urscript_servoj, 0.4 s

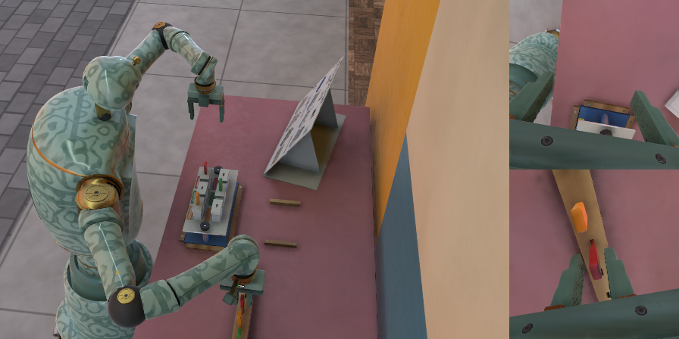R joints 97 78 -85 108 -126 111 99, 450 -420 915, 0 0 -100, -97 25 0, 25. L joints 111 64 -85 131 144 -122 7, 384 258 991, -1 1 -100, 98 -22 -1, 90. Torso joints 248. Base. Camera 386 -1251 2244, 8 70 -71, 100 -10 1
servoj([1.6882, 1.3577, -1.4777, 1.8863, -2.2075, 1.9310, 1.7241]) # right
rq_move(197) # right
servoj([1.9406, 1.1212, -1.4775, 2.2893, 2.5178, -2.1209, 0.1210]) # left
rq_move(47) # left
set_torso([0.248])
set_base([0.000, 0.000, 0.0000])

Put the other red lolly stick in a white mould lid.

servoj([1.6893, 1.3595, -1.4777, 1.8867, -2.2076, 1.9330, 1.7221]) # right
rq_move(255) # right
servoj([1.9408, 1.1217, -1.4774, 2.2902, 2.5180, -2.1208, 0.1213]) # left
